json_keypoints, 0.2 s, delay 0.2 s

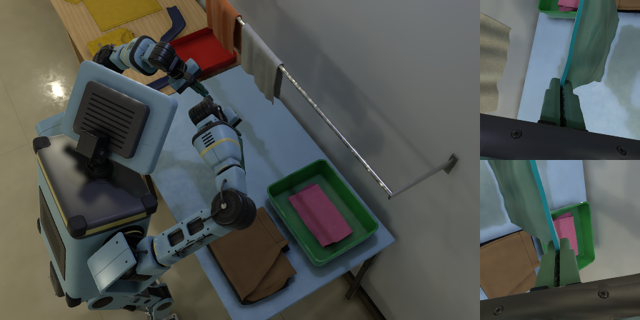R 505 -23 465, 51 2 -86, 86 3 51, 3. L 500 193 463, 49 -33 -80, -86 -2 -52, 3. Base. Camera 51 -832 1730, 27 47 -84, 86 -51 -1
{"right": {"points": [443.4, -25.2, 568.1, 495.0, -23.5, 459.2, 514.6, -22.8, 470.9]}, "left": {"points": [440.9, 233.0, 559.3, 490.4, 192.9, 457.0, 509.8, 193.4, 468.7]}, "base": [0.0, 0.0, 0.000]}

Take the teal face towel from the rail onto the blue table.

{"right": {"points": [444.1, -4.9, 555.4, 498.6, -4.6, 448.1, 516.4, -4.6, 459.1]}, "left": {"points": [448.6, 254.0, 547.1, 499.4, 212.5, 446.1, 516.4, 212.5, 456.7]}, "base": [-0.1, -0.1, 0.000]}
